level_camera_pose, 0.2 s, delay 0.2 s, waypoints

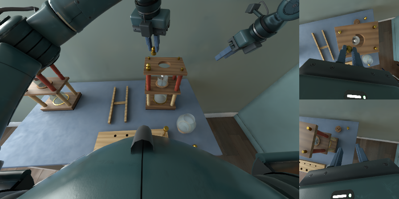R 322 213 429, -20 86 46, 92 0 40, 40. L 16 171 413, 14 94 32, 92 -1 -39, 18. Base. Head -3 50. Camera 537, 0 77 64, 100 0 0
R580553357480586546592500540040 L504543353514594532592499461018 B500500500 E500500

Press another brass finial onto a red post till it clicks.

R581553357479586546591500541040 L499548369510594534596500471013 B500501500
